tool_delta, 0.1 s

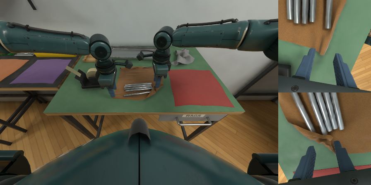R 88 351 363, 1 100 -1, -3 1 100, 35. L -121 355 308, 0 100 0, 2 0 -100, 35. Base. Head 0 50. Camera 1228, 0 77 64, 100 0 0

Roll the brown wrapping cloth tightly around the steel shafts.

R500509516500500498497 L500501515501500498497 E501500
